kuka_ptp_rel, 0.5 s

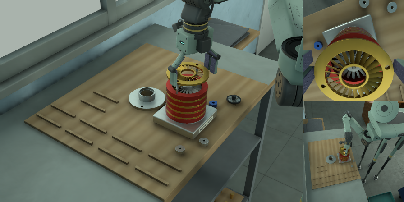R joints 59 112 -58 133 -52 96 102, 496 83 174, 0 0 -100, 34 94 0, 117. Torso joints 619. Base. Camera 23 911 780, 48 -65 -59, -81 -59 -1

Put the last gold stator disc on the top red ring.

PTP_REL {A1 -0.18, A2 -0.13, A3 -0.80, A4 0.33, A5 -0.63, A6 -0.56, A7 0.08}
GRIP(104.9)
